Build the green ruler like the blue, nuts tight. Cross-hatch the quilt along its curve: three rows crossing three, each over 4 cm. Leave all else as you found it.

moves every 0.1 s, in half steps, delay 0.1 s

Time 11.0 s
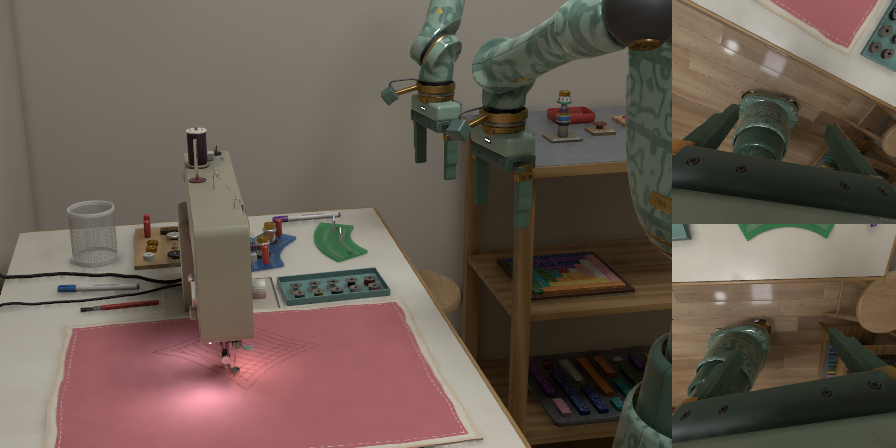C519 R548640732501600500464500593110e572523760 L564629639500600500464500593110e596546581

hold
R500494500 L502492501
R502480501e511492515 L502478501e505478504
R502462501e518480525 L500462500e508460506
R502448501499500502500e518470523 L502450501499500502500e513450505
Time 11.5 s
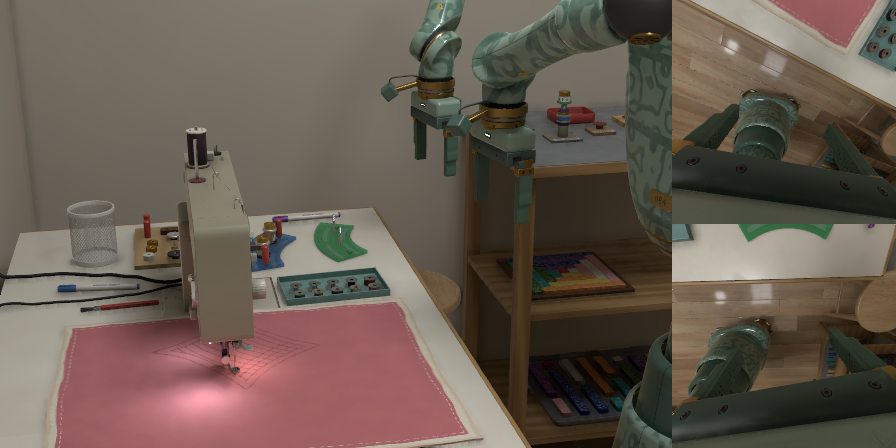C519 R548637732501600500464500593110e574522762 L564626639500600500464500593110e597544581

R502448501e514466517 L504450500e511452505
R501452498e511466511 L501454498e510454507
R500460500e508468508 L498460499e508458506
R500464500e504472506 L500464500e508462506
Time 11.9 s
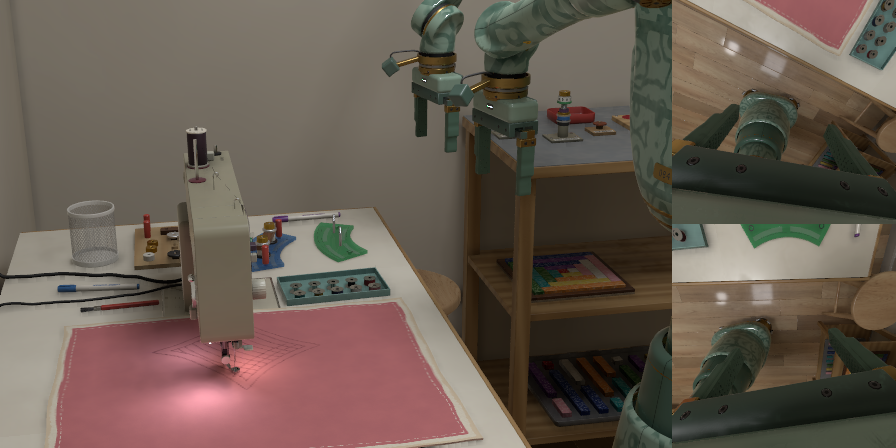C519 R548626732500600500464500593110e577515766 L565615639500600500464500593110e599534582

R502470501e500476504 L502470501e507468505
R500482500e497484503 L500482500e504478506
Re496498500
R501500498501500498500
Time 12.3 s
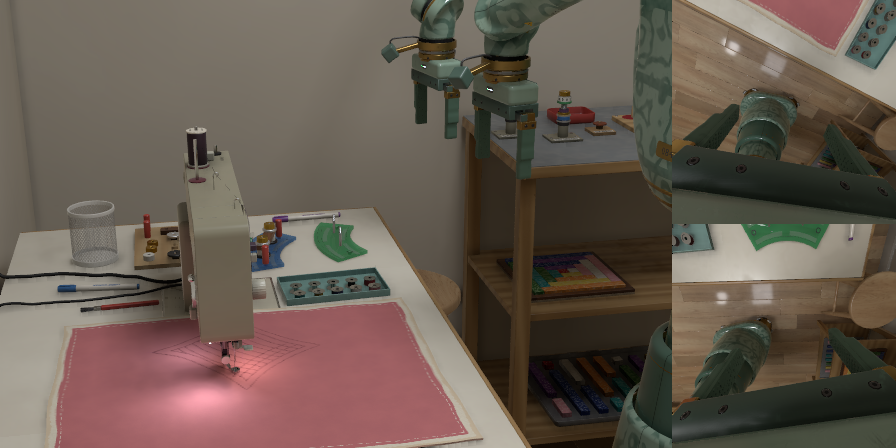C519 R548621732500600500464500593110e577510767 L565610639500600500464500593110e600527584

hold
hold
hold
R502498501499502502500
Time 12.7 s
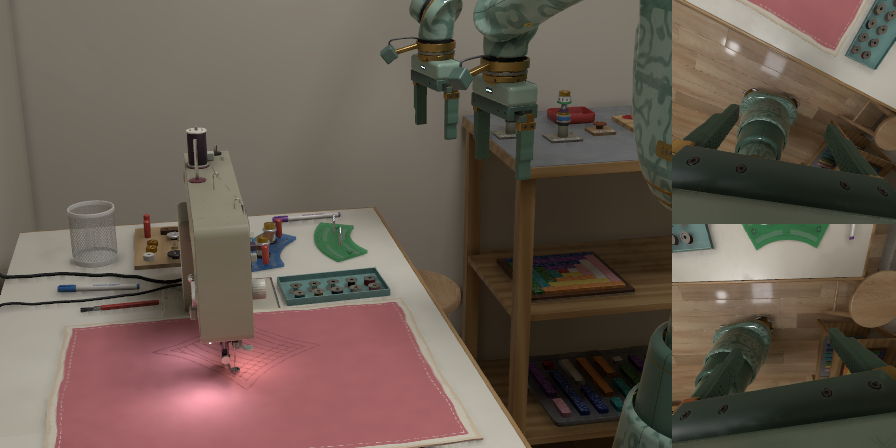C519 R548621732501600500464500593110e577510766 L564611639500600500464500593110e600527584

R502500494496506500500
R503504484487514499500e504510510
R503506473480524500500e506516516
R503506462472536499500e513520525
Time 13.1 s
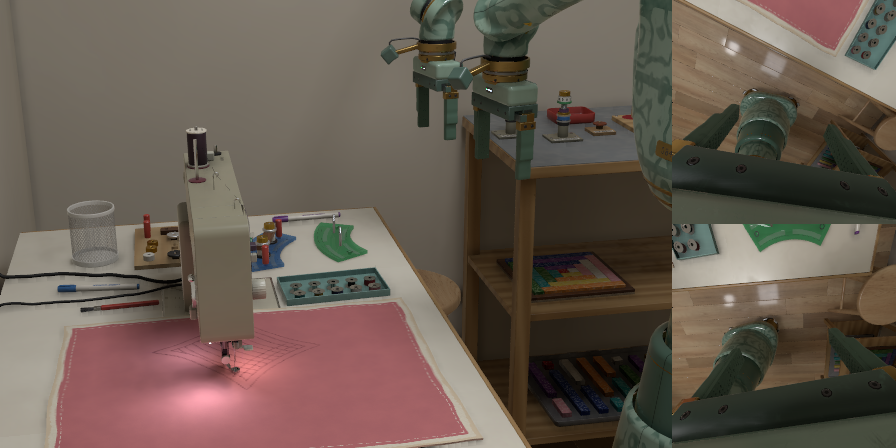C519 R548622729501600494471506595110e577511768 L564611639500600500464500593110e600527584

R501502451464546498500e517526531
R498500445458556497500e520534535
R490494437450566494500e526542541
R483488432444576489500e528552542
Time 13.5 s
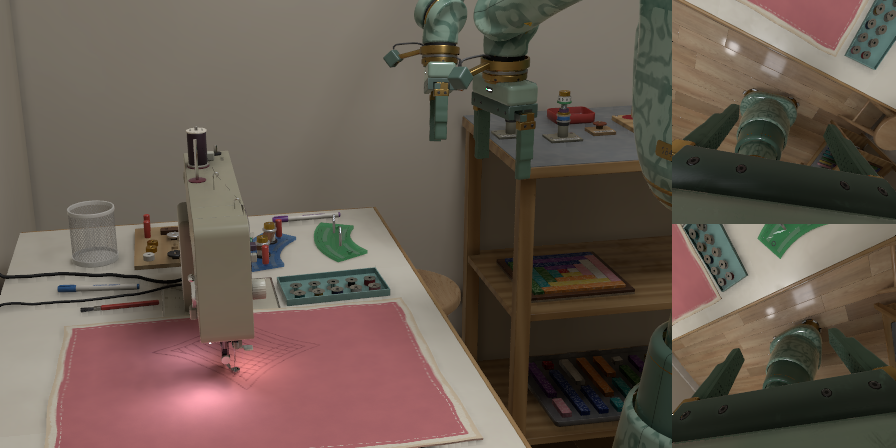C519 R548623719496595468507532595110e581516773 L564611639500600500464500593110e600527584

R470478433435586485500e533558545
R458470441428594480500
R446464453424600474500
R438462471417606469500
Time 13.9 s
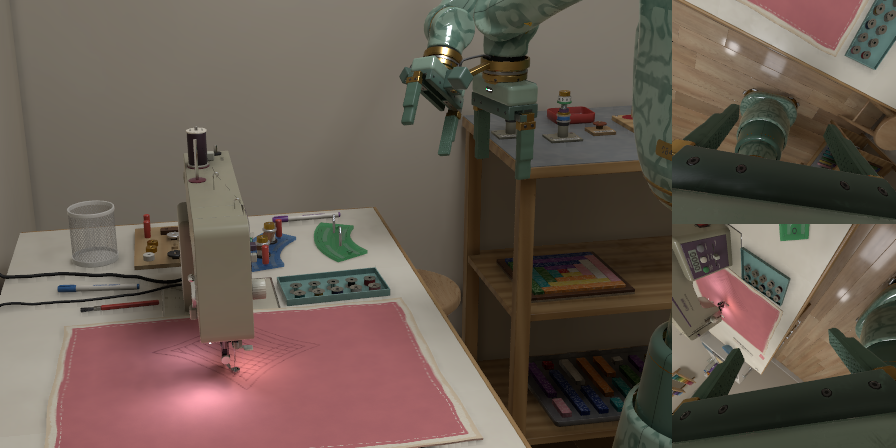C519 R541618705474573436563563546110e587528782 L564611639500600500464500593110e600527584

R431462494409612463500
R429470520402616458500
R434486543400616455500
R447510564397618452500e552608505
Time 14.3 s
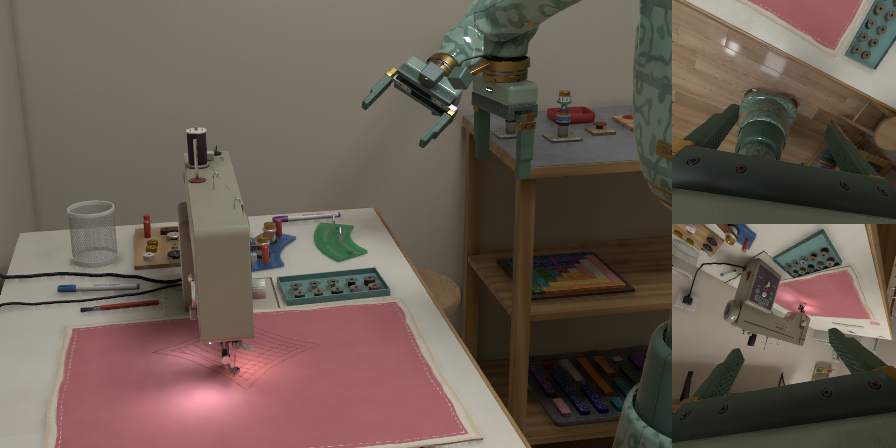C519 R526611705435541436576537446110e597546789 L564611639500600500464500593110e600527584

R467534577395618451500e553610494
R492562579395616451500e553610483
R518584575397616450500e551608472
R537594557406608451500e540598463
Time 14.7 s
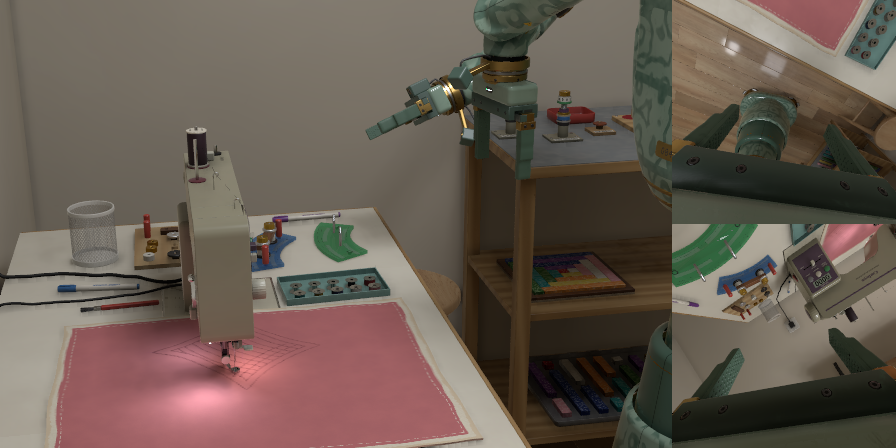C519 R520620721410537477505457410110e607569788 L564610639500600500464500593110e600527584

R545596537410604451500e524584458
R543586516419594455500e506566459
R542574498426588460500e493552460
R544566484432584460500e482544460
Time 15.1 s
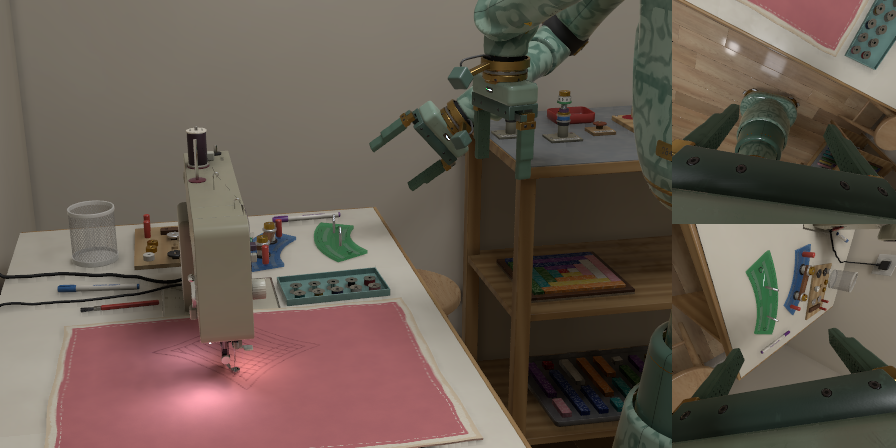C519 R528639727424564508436427474110e613586780 L564611639500600500464500593110e600527584

R545552471440580462500e477536462
R547542461448574463500e474530463
R547532455457568464500e474526463
R547524451463560465500e474524465
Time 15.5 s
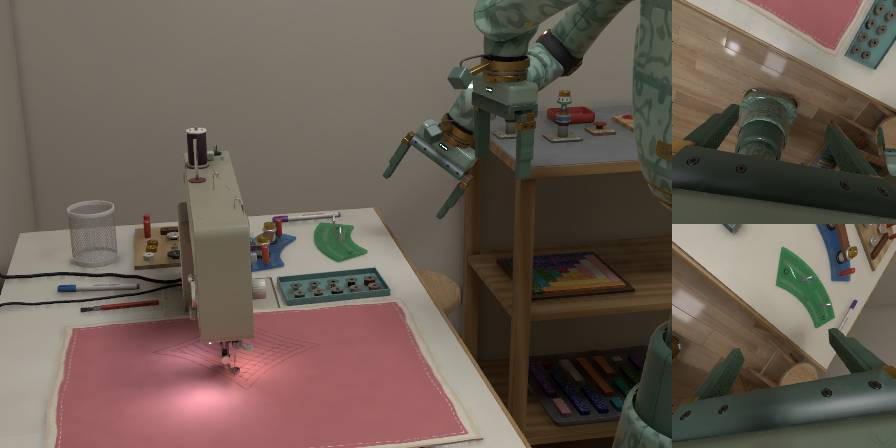C519 R538650721452587512424451543110e609594772 L564610639500600500464500593110e600527584

R544516447468556467500e474520465
R542508448476548470500e476516466 L502498501501500498500
R538500451481542472500e477514468
R535496454485536474500e478512471
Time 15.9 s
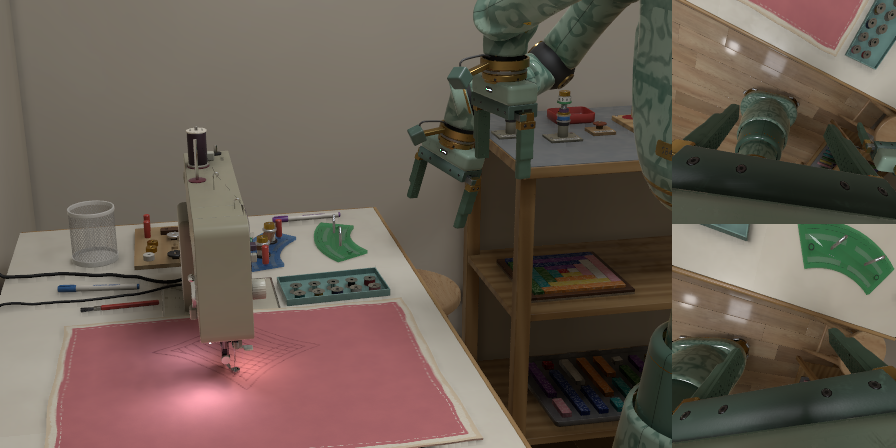C519 R547653710477597507440481578110e604598765 L564610639500600500464500593110e600527584

R528492460488530477500e479510474 L501500498
R524492465491524481500e482508477
R521492472494518484500
R514492478495514487500
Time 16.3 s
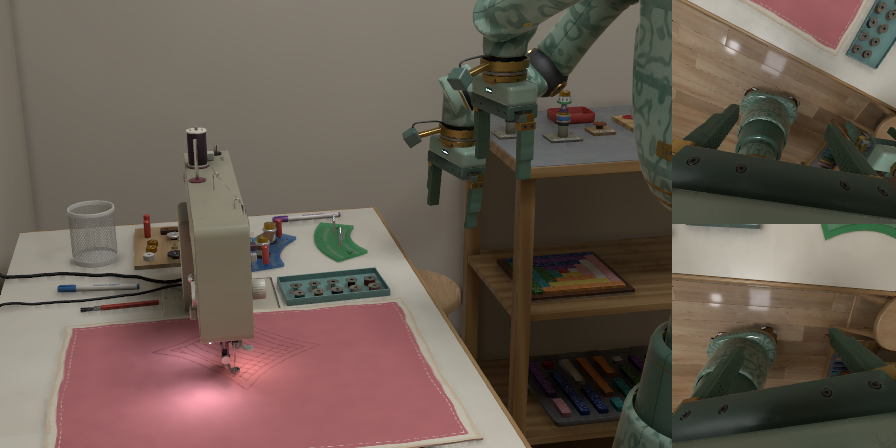C519 R553651702494600502456496590110e600601759 L564611639501600500464500593110e600527584

R511494485498510490500
R507496490498506495500
hold
hold
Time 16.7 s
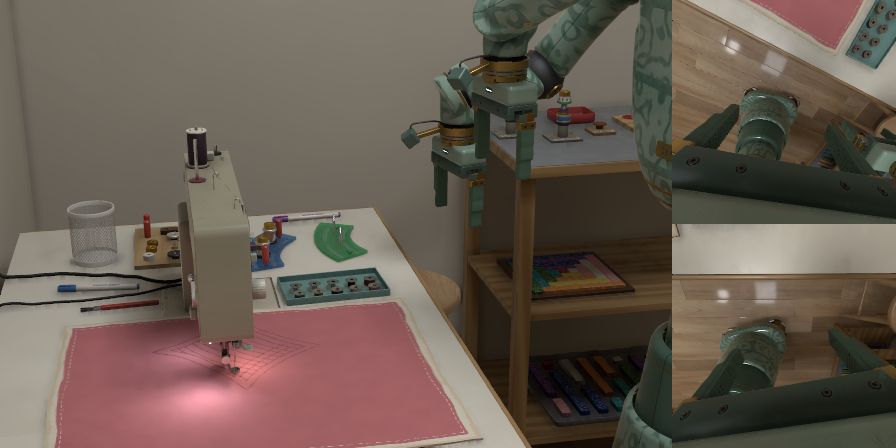C519 R555650699500600500462500592110e598601757 L564611639501600500464500593110e600527584

hold
B501498501
B504493504
B508487508
B512480512
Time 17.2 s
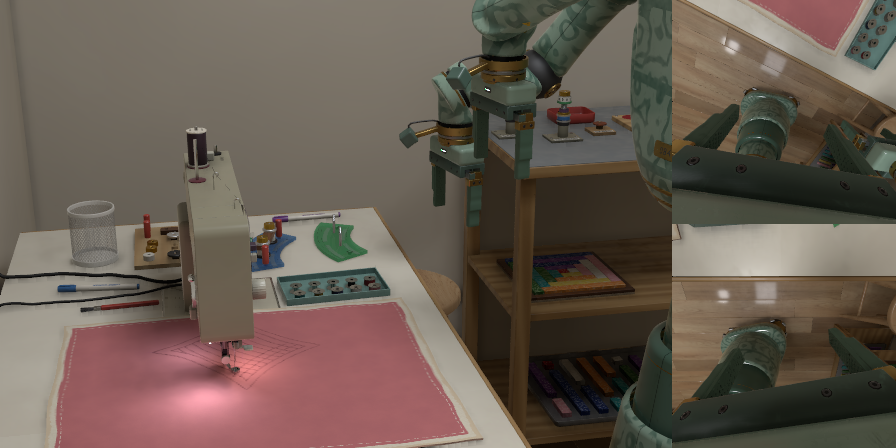C519 R553650699500600500461500592110e596601757 L563610639500600500463500593110e600527584

B516474515
L499500502 B520469518
B523465520
B525460523
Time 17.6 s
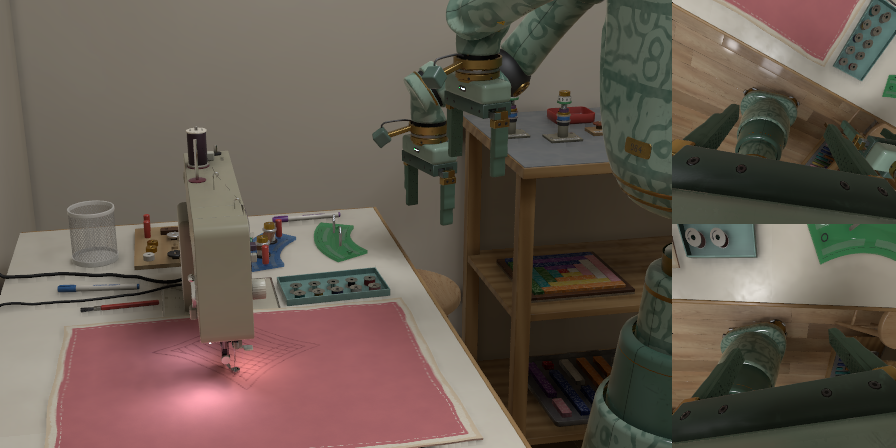C519 R540650702500600500457500590110e583601762 L554610642500600500459500591110e594527589

B527457525
B529455527
B530454528
B530452528
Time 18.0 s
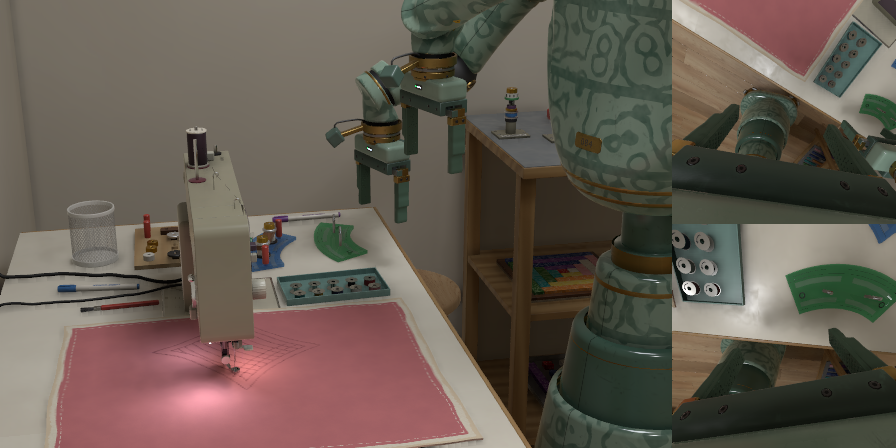C519 R520650705500600500450500587110e558601768 L538611647500600500452500588110e582527596

B531452528
B530453527
B528455526
R503498499 B527457525
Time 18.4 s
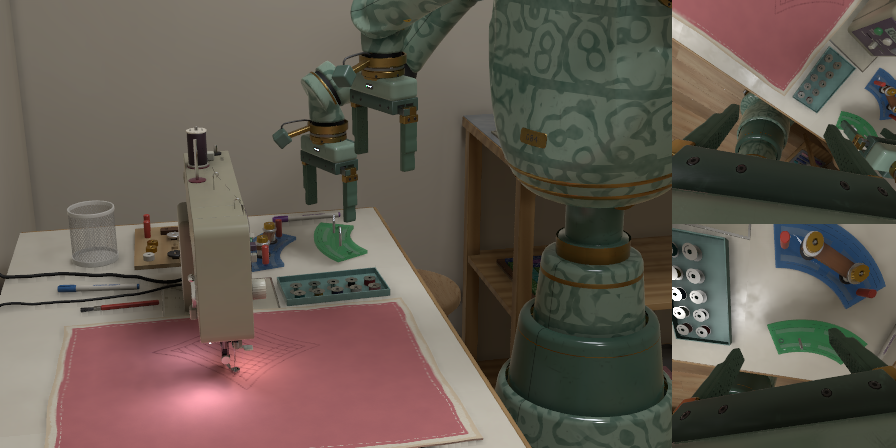C519 R497650707500600500443500582110e530601773 L520611651501600500445500583110e568527604

B525461523
B522465521
B519470518
B516475515
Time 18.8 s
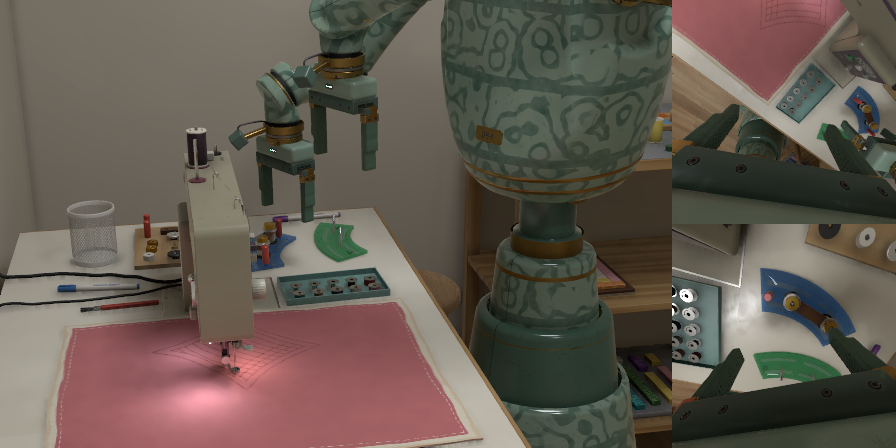C519 R479650707500600500438500578110e507601775 L505611652501600500439500580110e557527609

B512480511
B508487508
B504493504
hold
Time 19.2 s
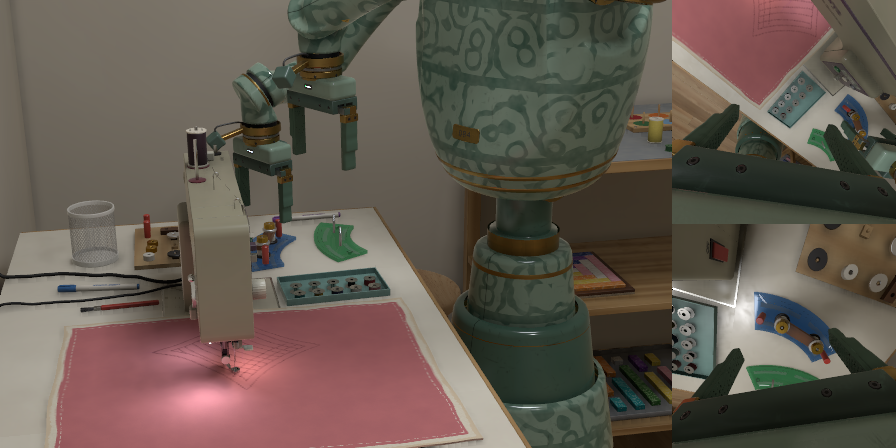C519 R471651707500600500435500576110e495601775 L499611653501600500437500578110e550527611

hold
hold
hold
R497500501500500500460
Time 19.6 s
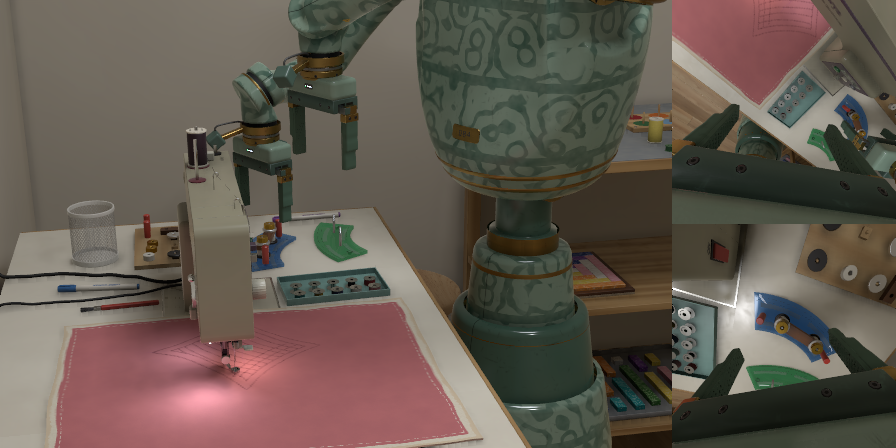C519 R471650707500600500435500576110e494601775 L499611653500600500437500578110e550527611

R485498500500500500460
R466498498500500500460
R440498498500500500470
R423502498
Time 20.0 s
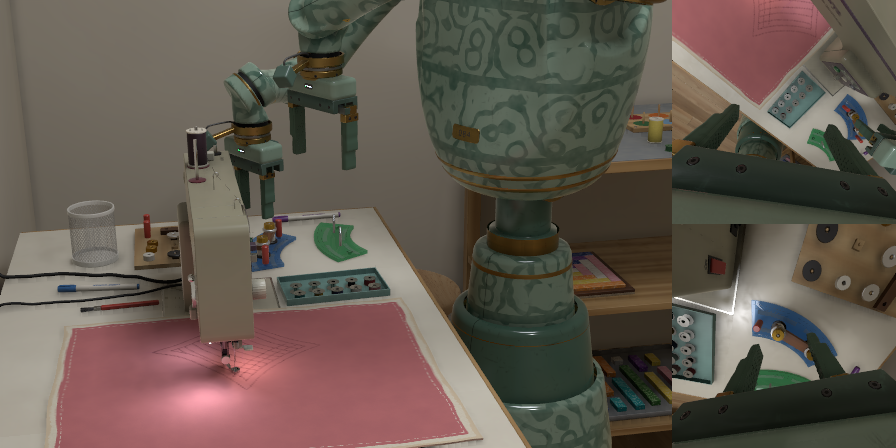C519 R466650707500600500435500576043e493601774 L499611653500600500437500578110e550527611

R415508496
R419516496
R437526499
R454538500
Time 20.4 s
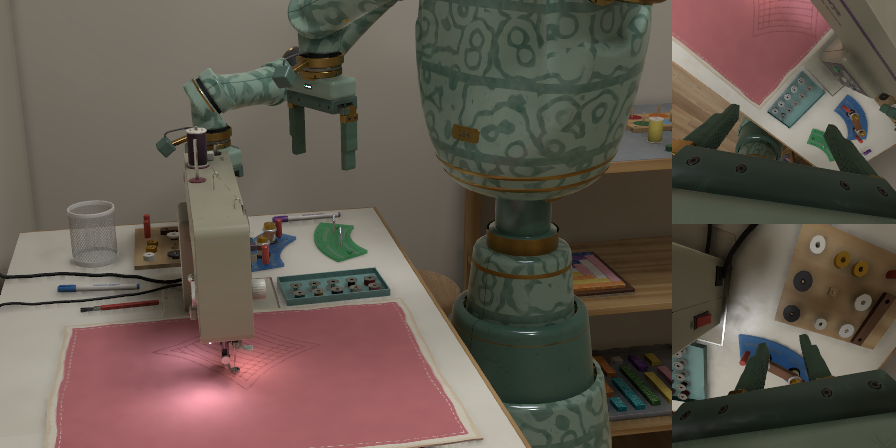C519 R449653706501600500435500576040e488599768 L499611653500600500437500578110e550527611

R474544500
R487544499
R496534498
R500520500
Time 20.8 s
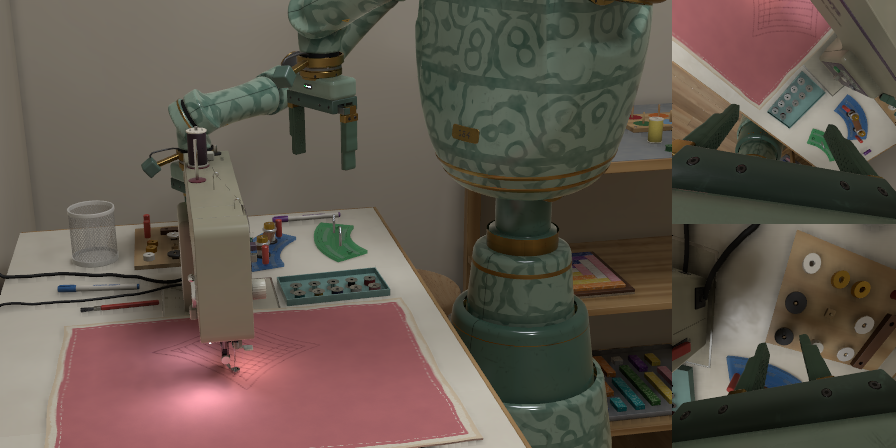C519 R443662706500600500435500576040e488601763 L499611653500600500437500578110e550527611

R502510501
hold
hold
R500500500
hold
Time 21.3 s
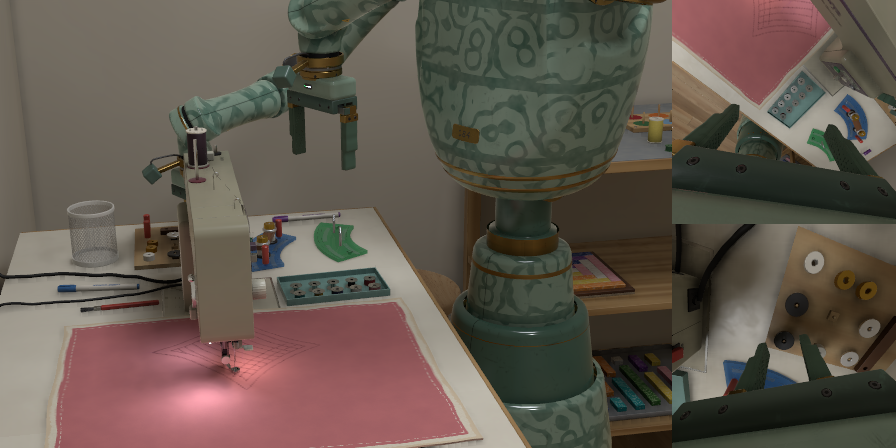C519 R443664706500600500435500576040e488601762 L499611653500600500437500578110e550527611

hold
R502506501
R502514501
R502518501
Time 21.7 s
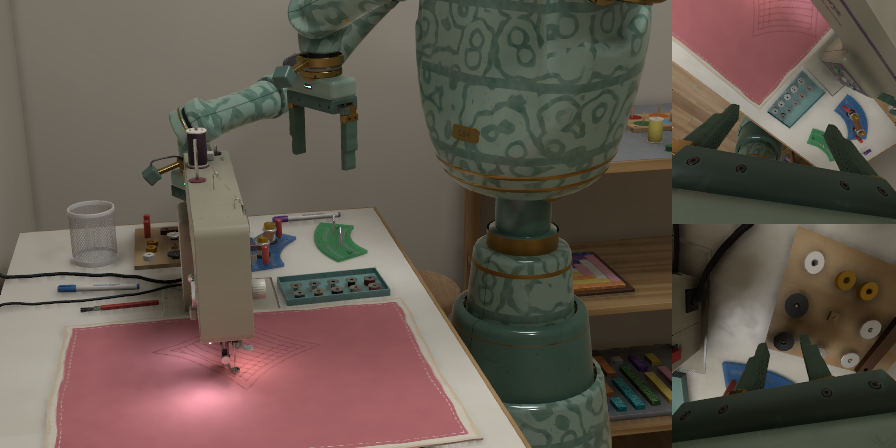C519 R443665706500600500435500576040e489601762 L499611653500600500437500578110e550527611

R501516498
R500510500
hold
hold
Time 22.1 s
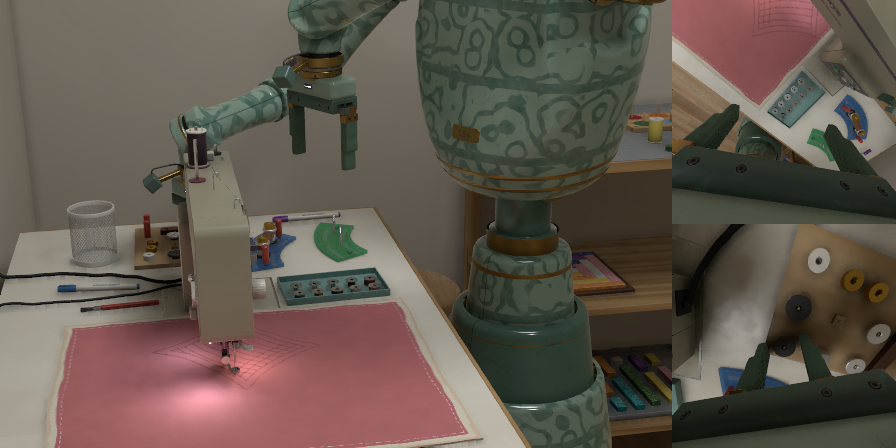C519 R443668706500600500435500576040e489602761 L499611653500600500437500578110e550527611

R502498501500500500484
hold
hold
hold
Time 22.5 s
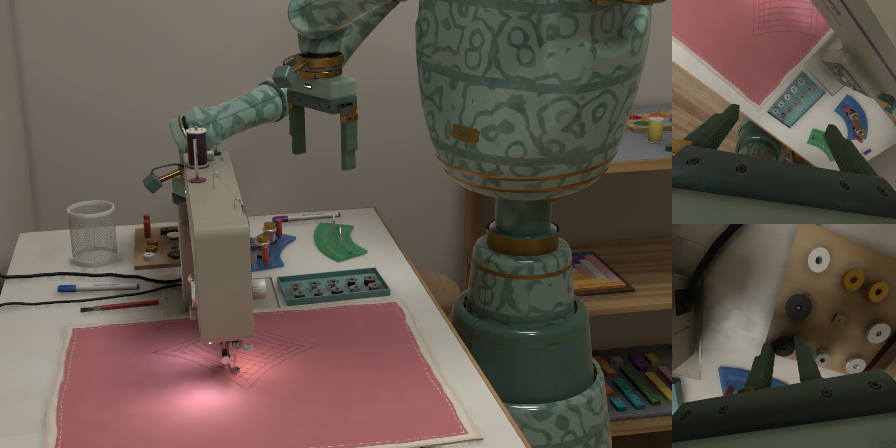C519 R444668706500600500435500576027e489602761 L499611653500600500437500578110e550527611

R500496500
R500480500
R502460501
R514444508e501494522
R532438516
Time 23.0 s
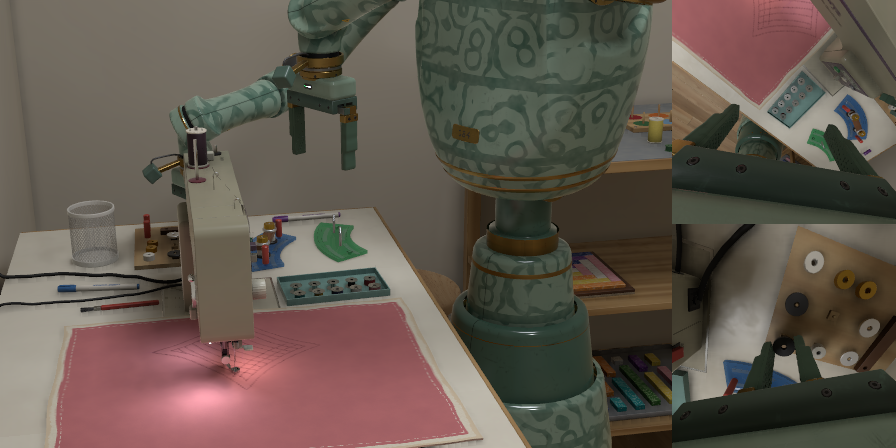C519 R444662706500600500435500576027e488601763 L499611653501600500437500578110e550527611

R557456529
R579478538
R590492543
R593494546
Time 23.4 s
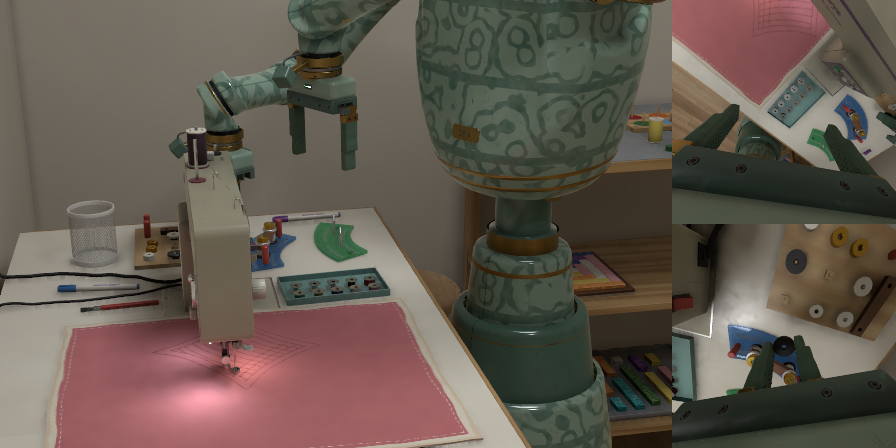C519 R457654712499600500435500576027e492600774 L499611653501600500437500578110e550527611

R593498546e539490567
R594500544e542488564
R592502544e542484559
R591504546e543480557
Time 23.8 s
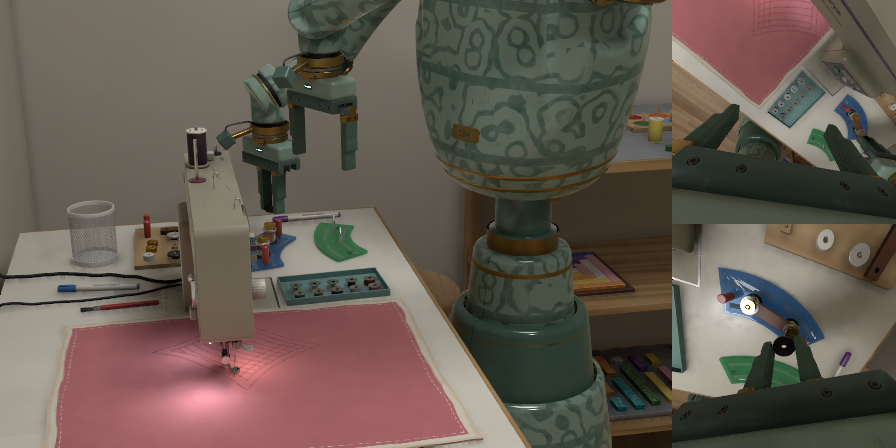C519 R476654722500600499435500576027e500598789 L499611653501600500437500578110e550527611

R593508546e546480555
R591510546
R576512537
R555516528
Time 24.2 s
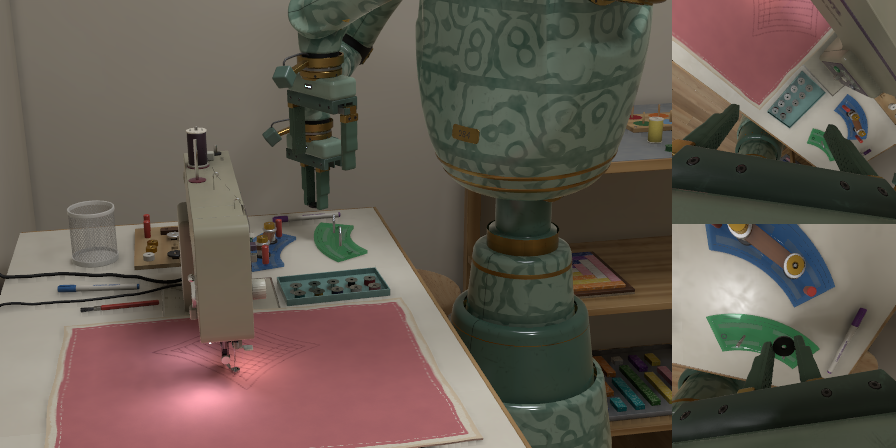C519 R495656731500600499435500576027e510593801 L499611653500600500437500578110e550527611

R530516515
R513514505
R502510501
hold
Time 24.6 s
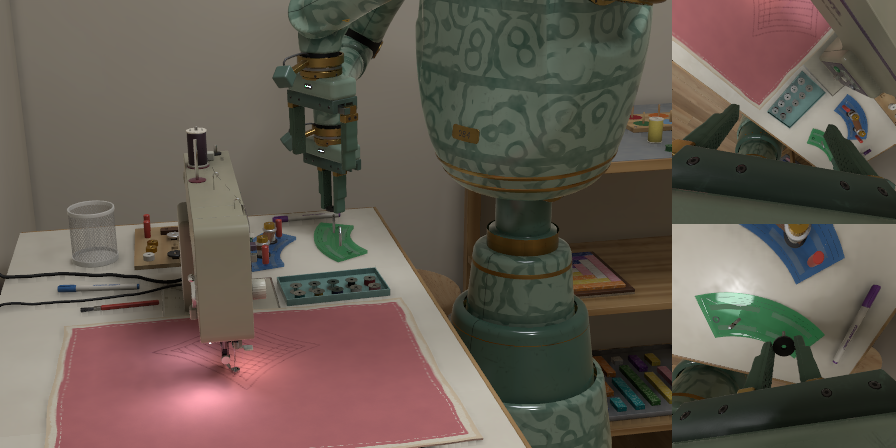C519 R501659734500600499435501576027e515592805 L499611653500600500437500578110e550527611

hold
hold
R502506501
R504512500
R504518500
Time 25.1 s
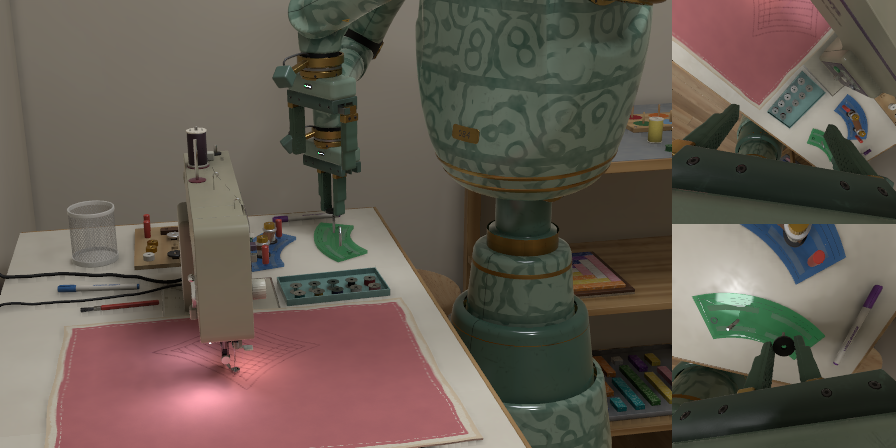C519 R501660734500600500435500576027e515592804 L499611653500600500437500578110e550527611

R502524501
R502538501502498501497
R500546500
R501532498500500500500
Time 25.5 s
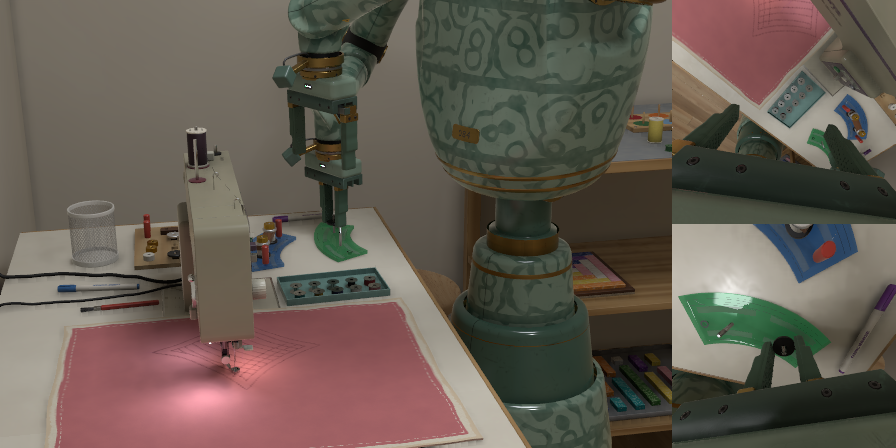C519 R501667734500600500435500576027e517594803 L499611653500600500437500578110e550527611

R500512500498500499511
hold
hold
hold
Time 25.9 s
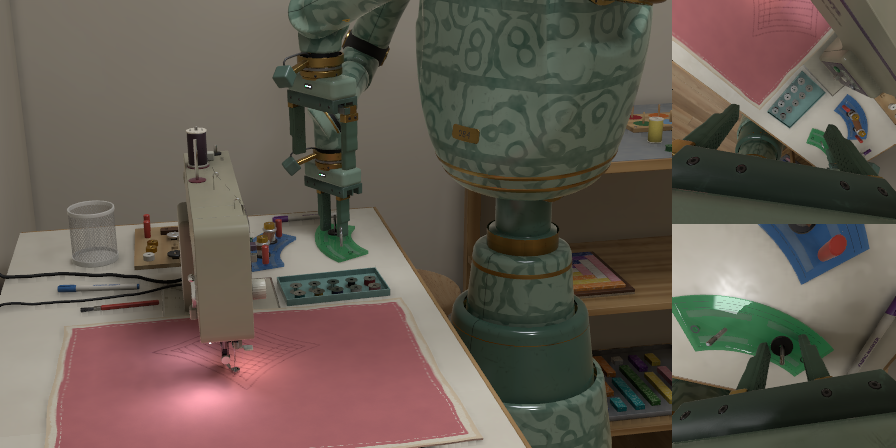C519 R501670734501600500435501576038e518595802 L499611653500600500437500578110e550527611

R502496501
R502478501
R496456498
R482440492
R462436482e467494490
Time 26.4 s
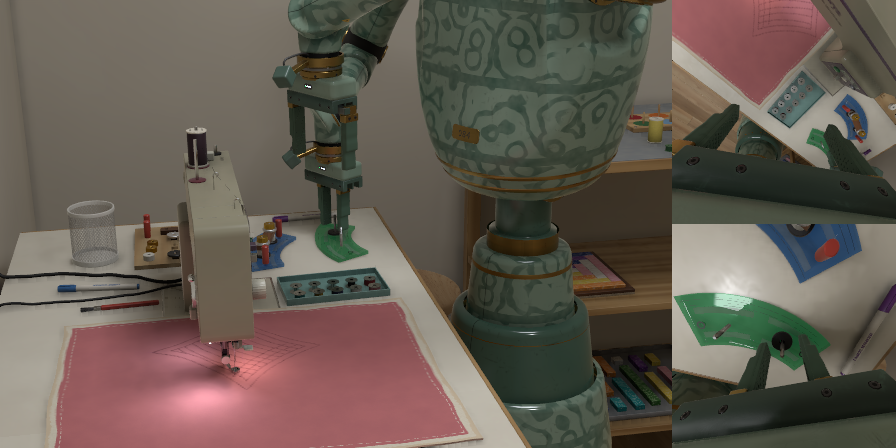C519 R501665734500600500435501576038e517594803 L499611653500600500437500578110e550527611

R435458470
R412480462
R401492458
R401492458500502500503
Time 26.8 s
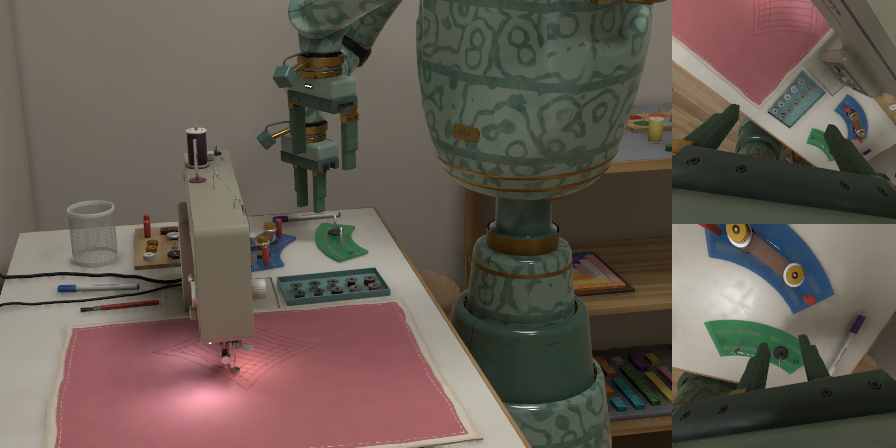C519 R488656728500600500435500576038e507594798 L499611653500600500437500578110e550527611

R403494457e457522438
R402496458e460520435
R402498458e460516431
R401500458
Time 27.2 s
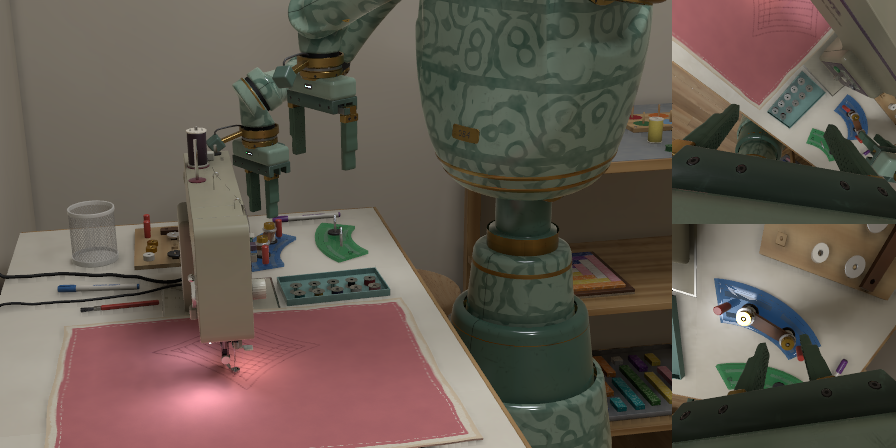C519 R467655719501600500435501576041e497598785 L499611653500600500437500578110e550527611

R403504457
R402506458
R402506458
R410510462
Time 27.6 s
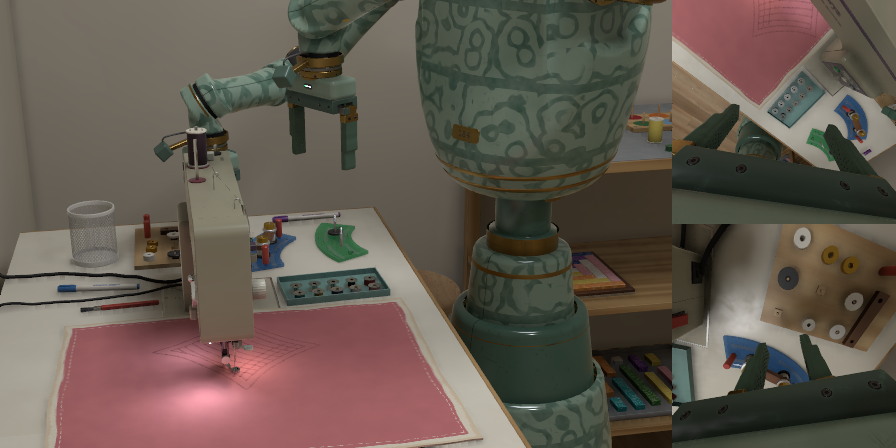C519 R446656710501600500435501576041e488599768 L499611653500600500437500578110e550527611

R437526473
R465540485
R484536496
R496522500
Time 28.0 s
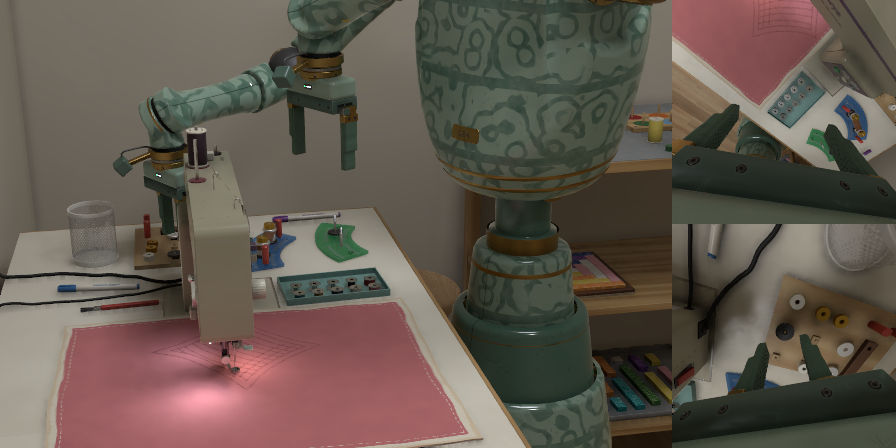C519 R432661704501600500435500576041e483598754 L499611653500600500437500578110e550527611

R501510503
R502506501
hold
hold
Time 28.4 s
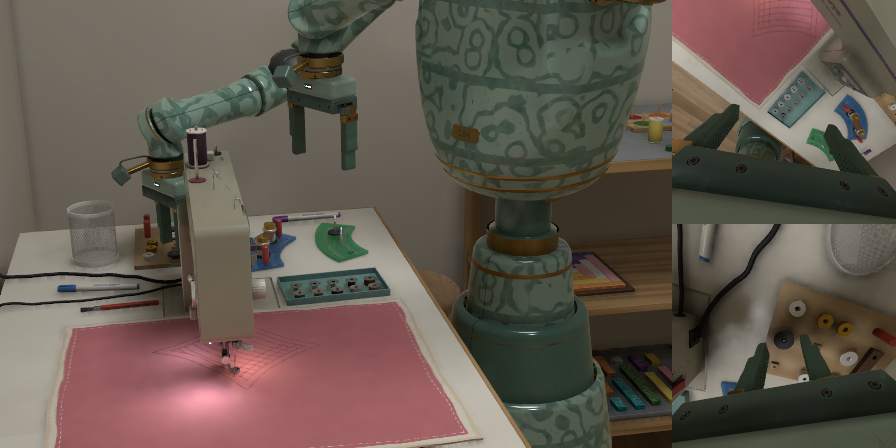C519 R431664704500600500435500576041e483598753 L499611653500600500437500578110e550527611

hold
R504508502
R503516503
R504518502
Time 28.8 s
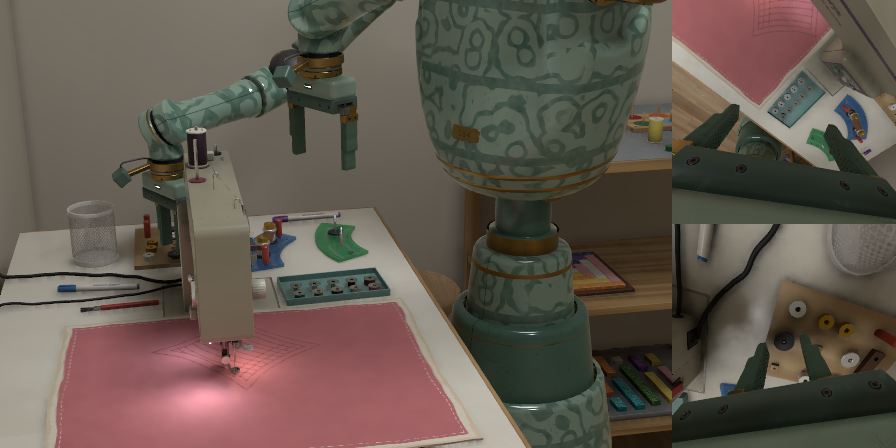C519 R431665704500600500435500576041e483598753 L499611653500600500437500578110e550527611

R502516501
R502510501
hold
hold
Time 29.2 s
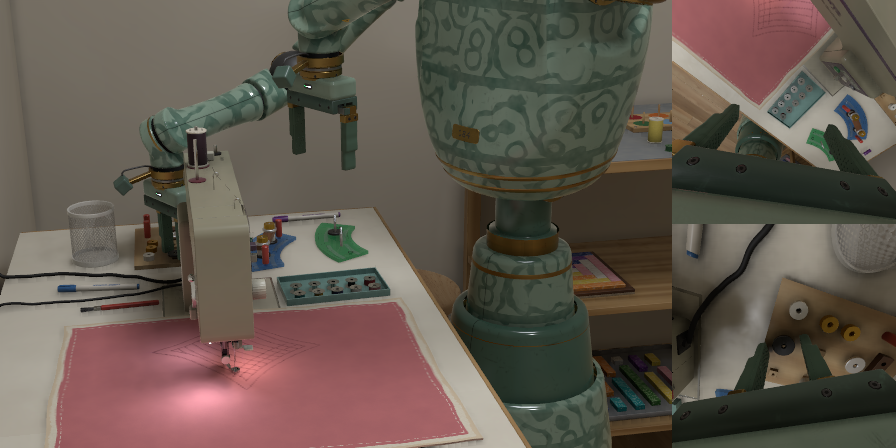C519 R431668704500600500435500576041e484599752 L499611653500600500437500578110e550527611

R500498500500500500483
hold
hold
hold
R500494500
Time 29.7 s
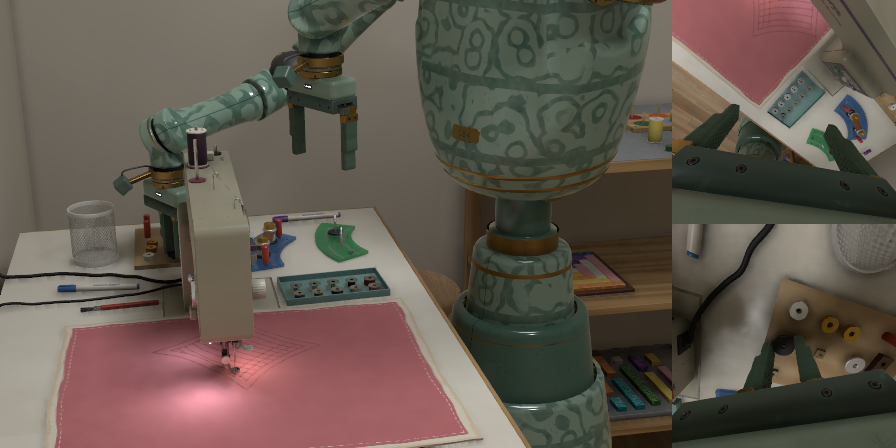C519 R431668704500600500435500576027e484599752 L499611653500600500437500578110e550527611

R500476500
R504454502
R524440504
R549438508
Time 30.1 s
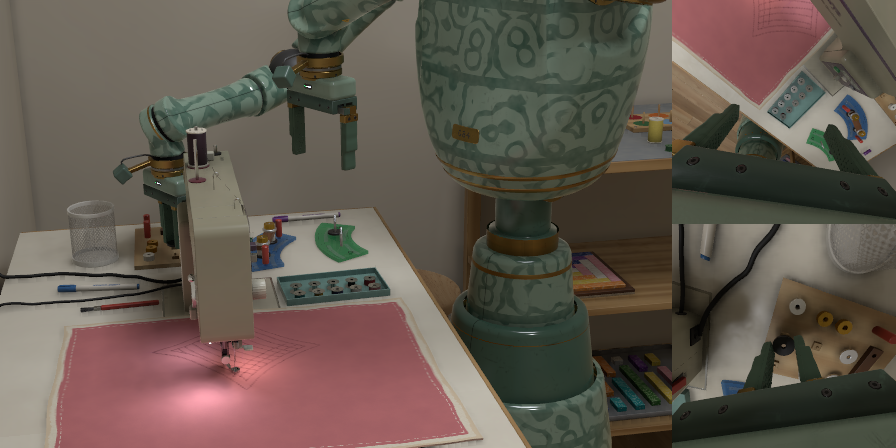C519 R432662704500600500435500576027e483598754 L499611653501600500437500578110e550527611

R579458514
R601478519
R611492521e542516564
R613496520e545514558
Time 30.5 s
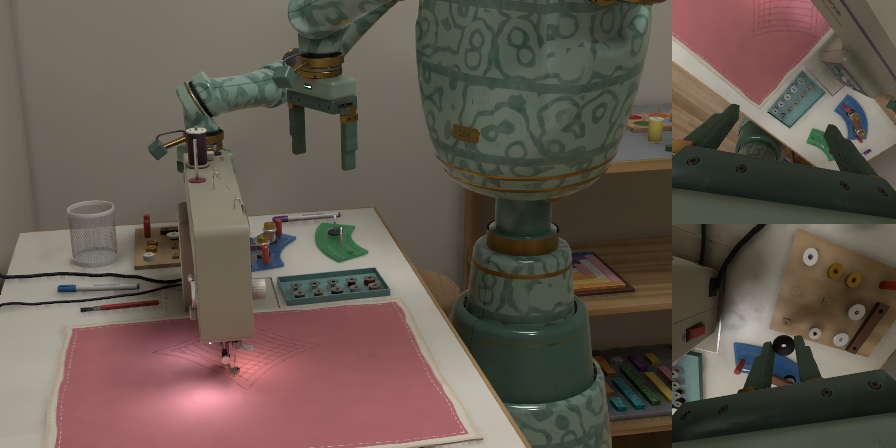C519 R449654707499600500435500576027e488600766 L499611653501600500437500578110e550527611

R616498519
R615500521
R615504521
R613506520e546506539
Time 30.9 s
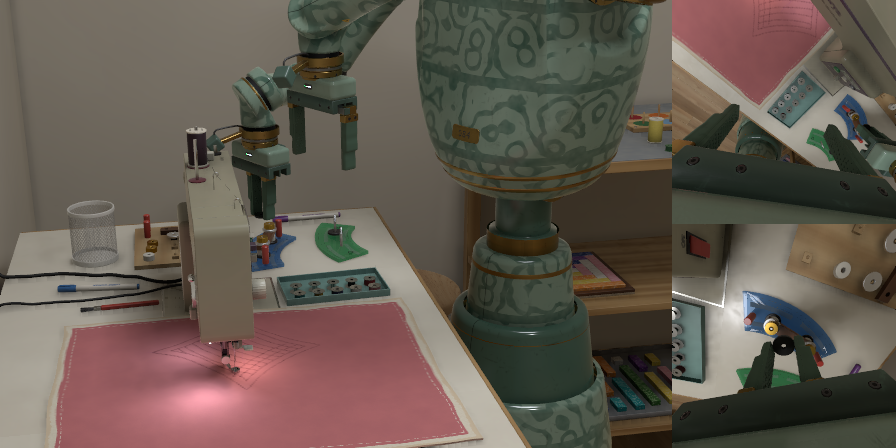C519 R473653711500600500435500576027e497602778 L499611653501600500437500578110e550527611

R616508519e550510535
R611510519e550510530
R597512517
R575516512500498500500
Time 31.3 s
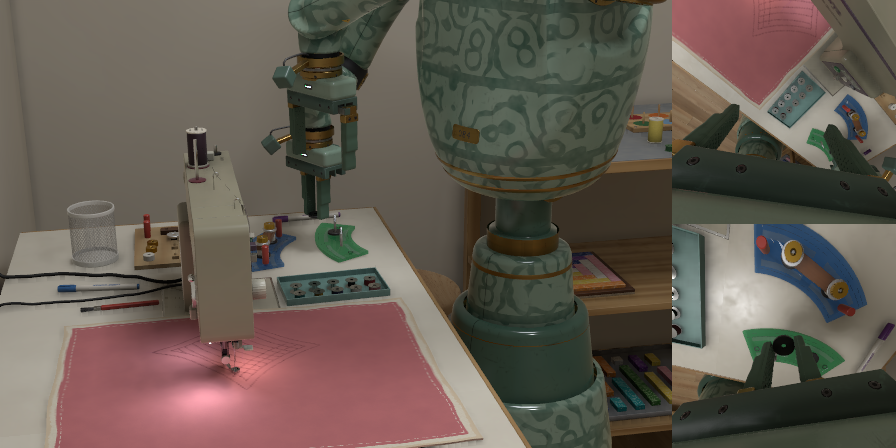C519 R497655715500600500435500576027e507603786 L499611653501600500437500578110e550527611

R541516506
R514514502
R502510501
hold
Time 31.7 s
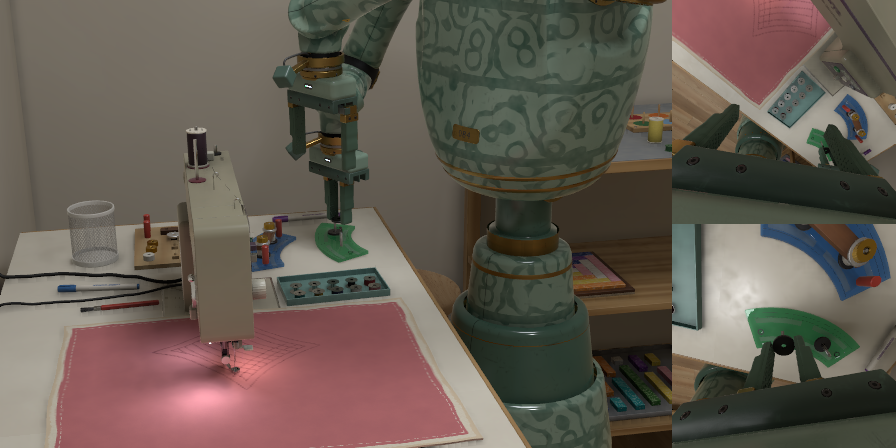C519 R504658716500600500435500576027e512604789 L499611653500600500437500578110e550527611

hold
R500500500
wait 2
R504506500
R508512501
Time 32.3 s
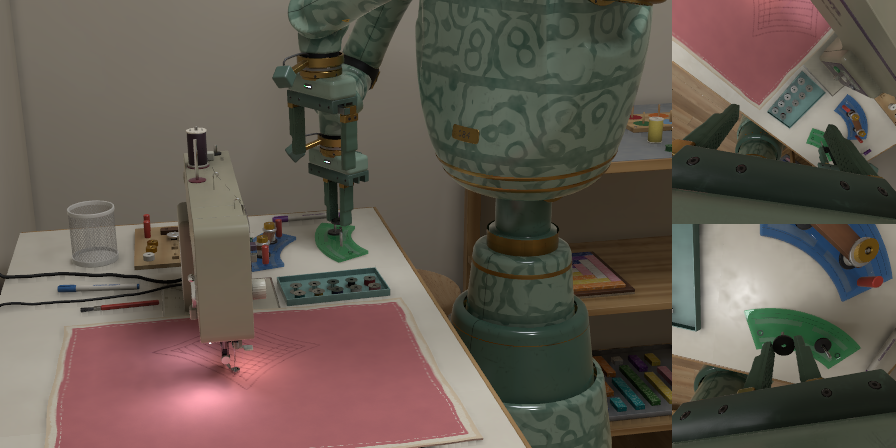C519 R504659716500600500435500576027e513604789 L499611653500600500437500578110e550527611

R506512501
R502512501
R500518500
R500528500
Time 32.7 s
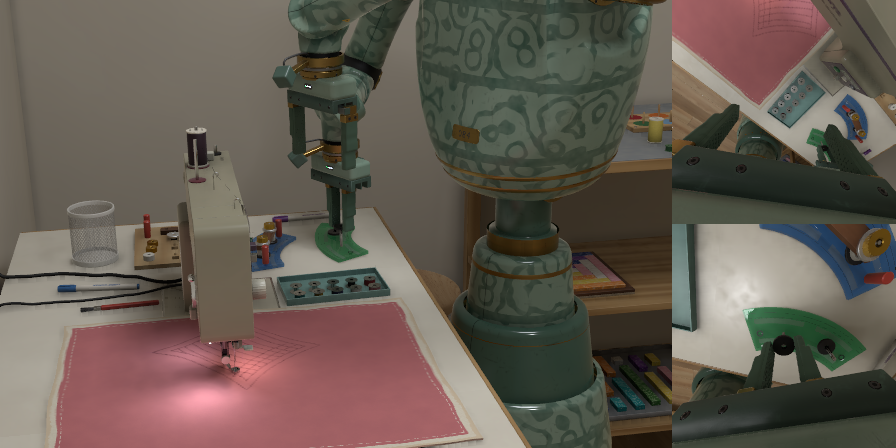C519 R505662716500600500435500576027e514605789 L499611653500600500437500578110e550527611

R502536501
R502538501
R500526500
R500510500500500500511
